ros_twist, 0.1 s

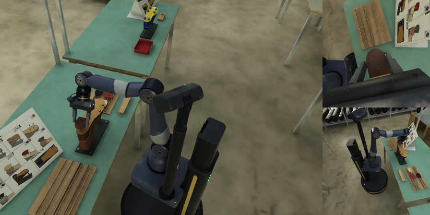R 451 176 237, -11 42 -90, 97 26 0, 58. Base. Camera -262 831 1318, 28 -64 -72, -88 -48 8

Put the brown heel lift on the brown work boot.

twist: {linear: {x: -0.005, y: 0.002, z: -0.002}, angular: {x: 0.00, y: 0.00, z: 0.00}}
gripper: {position: 0.052}
cmd_vel: {linear: {x: 0.000, y: 0.000}, angular: {z: 0.00}}
